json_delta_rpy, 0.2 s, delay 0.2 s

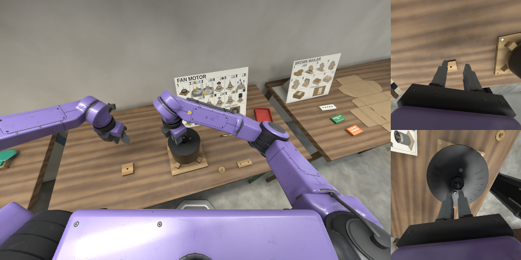R 402 80 205, -1 0 -100, -78 -63 1, 15. L 411 332 172, 0 0 -100, -11 -99 0, 38. Base. Head 0 57. Camera 120 1 719, 54 0 -84, 0 -100 0

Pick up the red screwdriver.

{"right": {"position": {"x": 14.4, "y": -35.0, "z": 1.1}, "rotation": {"roll": 0.0, "pitch": -0.2, "yaw": 14.5}, "grip": 0.49}}
